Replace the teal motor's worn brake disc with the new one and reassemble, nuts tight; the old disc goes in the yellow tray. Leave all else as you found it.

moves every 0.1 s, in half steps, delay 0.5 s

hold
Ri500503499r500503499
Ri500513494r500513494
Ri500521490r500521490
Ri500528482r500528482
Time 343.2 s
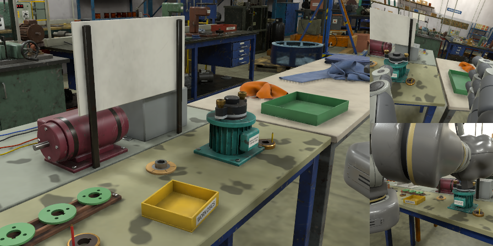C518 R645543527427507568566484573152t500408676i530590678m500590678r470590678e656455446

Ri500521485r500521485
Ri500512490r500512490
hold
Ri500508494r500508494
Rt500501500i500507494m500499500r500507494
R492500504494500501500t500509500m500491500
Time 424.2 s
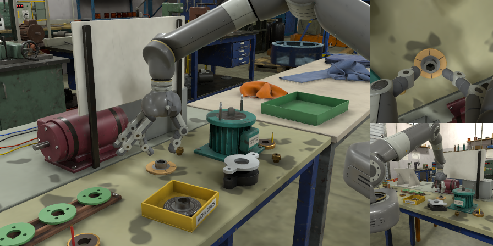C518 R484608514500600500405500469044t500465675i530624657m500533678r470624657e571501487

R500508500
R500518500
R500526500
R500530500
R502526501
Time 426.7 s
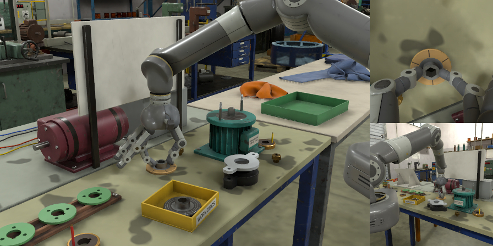C518 R484616514500600500405500469030t500471675i530622660m500524677r470621660e569505488

R524402508516502519500i500494504m500464484r500492505
R535400514519502522500t500523491i500495503m500465484r500493504
R546404522519502522500i500495503r500492504
R552410527516502519500t500523492r500493504
R558418533510502513500i500496502m500465485r500494503
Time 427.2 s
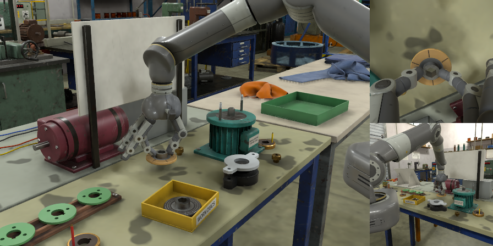C518 R485603515495600504405496470029t500472675i530610669m500524677r470610669e576495487

R564426538504502505500r500495502
R571434546499502502500
R575442549497504498500t500522492i500497501m500466485r500497501
R579452552492504491500t500521493i500497501m500467486
R580462553486502485500t500520493i500497501m500468487
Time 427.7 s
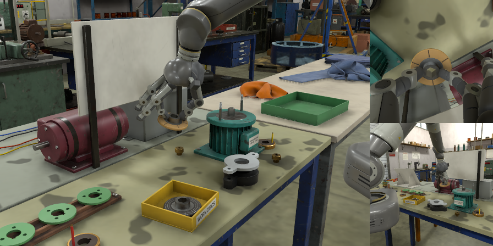C518 R497578522477595520406483471029t500472675i530604672m500524677r470599675e598471477

R581474559481502478500i500496502m500469487
R584486561478502476500i500496502m500470487
R579510557480502477500e501534551
R570534550483502480500t500519493m500471488
R546552532488502486500
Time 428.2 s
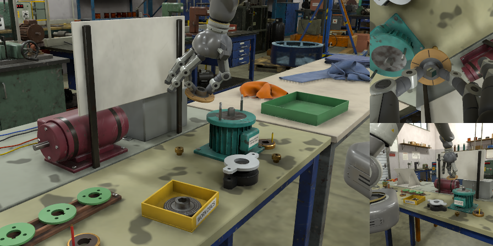C518 R521562536483598514404487474029t500472675i530598675m500524677r470595676e612465475

R519560512
R506552502
R502538501501500498500
R499520502
hold
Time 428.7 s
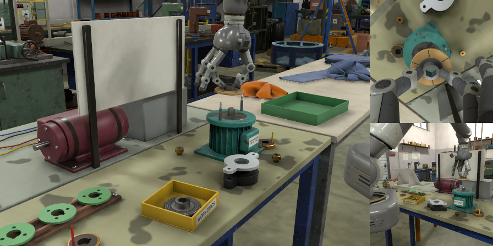C518 R538567548499600500403499477029t500472675i530595676m500524677r470595676e613473487

R501500498
hold
R500500500
R498502499500502500500
R498504499500504500500
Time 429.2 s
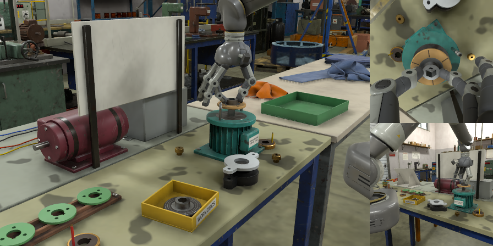C518 R539576548500600500403500477029t500472675i530595676m500524677r470595676e612475490

R500508500500504500500
R500510500
R501510498
R501510498
R502510501
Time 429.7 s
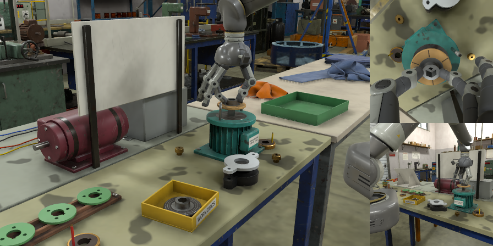C518 R539577548500600500402500478029t500472675i530595676m500524677r470595676e611475490

R500510500
R500510500
R500510500
R500510500
R500510500
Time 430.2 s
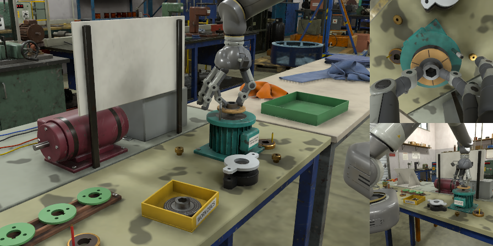C518 R539580548500600500402500479029t500472675i530595676m500524677r470595676e611476490

R500510500
R500510500
R500510500
R501510498
R500500500
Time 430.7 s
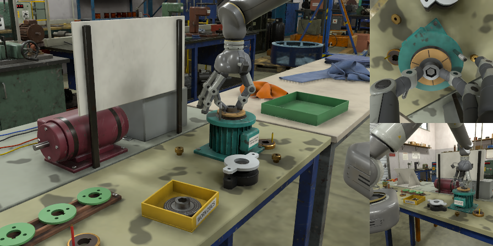C518 R539583548500600500402500479029t500472675i530595676m500524677r470595676e611477491

hold
hold
hold
hold
hold
